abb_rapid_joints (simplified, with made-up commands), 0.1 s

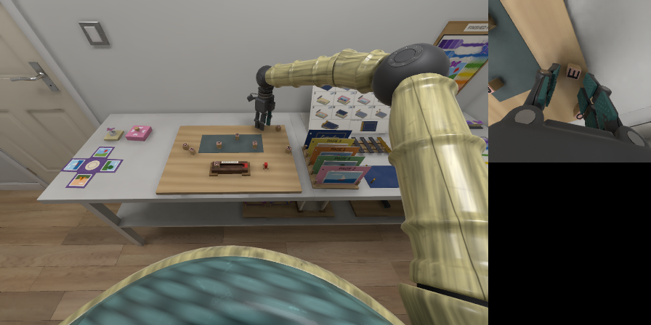R joints 108 1 53 65 -56 -68 -15, 886 120 55, 0 -1 -100, 91 -42 1, 44. Torso joints 555. Camera 127 20 602, 65 17 -74, 25 -97 0
MoveAbsJ [108.4,1.4,53.0,64.5,-55.8,-68.4,-15.0], v10, fine, tool0;
g_MoveTo 43.9;
Set_torso [554.9];

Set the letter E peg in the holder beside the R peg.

g_MoveTo 3.9;
